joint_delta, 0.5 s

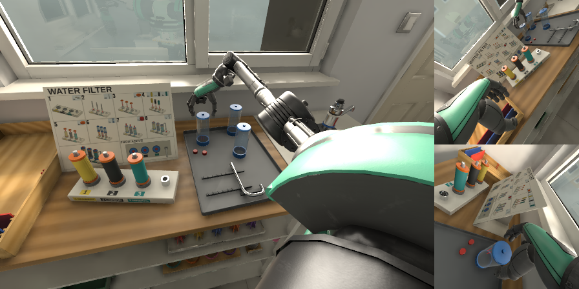R joints 68 48 -28 37 80 -84 -68, 581 -503 161, 1 0 -100, 72 69 0, 67, tips 15 6 125, 24 87 126, 6 87 126, -10 40 66, -21 39 60. L joints -51 124 58 105 118 -47 -16, 496 154 262, -1 0 -100, -58 81 0, 50, tips 15 -14 124, 21 -79 125, 4 -79 125, -12 -80 122, -27 -82 109. Torso joints 296. Base. Head -45 37. Camera 93 -62 541, 52 -57 -64, -71 -70 5

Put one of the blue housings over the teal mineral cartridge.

R488491504483500516482499t500500500i500500500m500500500r500500500l500500500 L500500500500500500500501t500500500i500500500m500499500l500499500 B500500500
